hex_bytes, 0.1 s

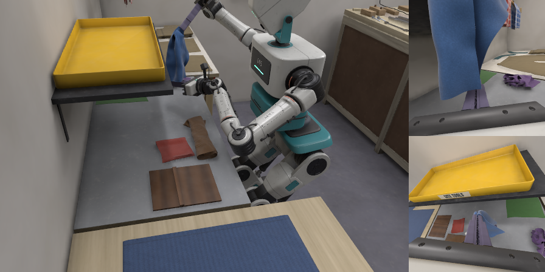R -81 367 1327, -60 69 -41, -19 38 91, 3. L -143 618 1344, -80 18 58, 59 0 81, 2. Base. Camera 756, 1 56 83, 100 -1 0

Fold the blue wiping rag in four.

800800800800800800FD3800800800800800800FFF800800800
